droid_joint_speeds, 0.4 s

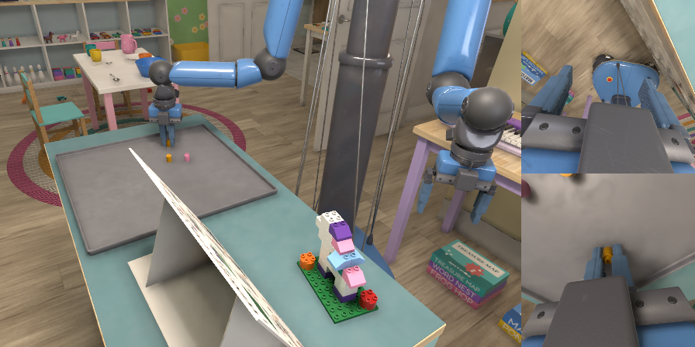R joints 66 3 88 0 -91 -85, 233 -559 822, -1 0 -100, 32 -95 0, 15. L joints 2 10 100 0 -110 -2, 491 227 935, 0 0 -100, 0 -100 0, 94. Torso joints 771. Base. Camera 1198 21 1394, -82 -23 -53, -29 96 4

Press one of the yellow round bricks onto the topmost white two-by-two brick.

[-0.02, -0.02, 0.22, 0.00, -0.19, 0.02, 1.00, 0.00, 0.00, 0.00, 0.00, 0.00, 0.00, 0.00, 0.000, 0.000, 0.000, 0.000]
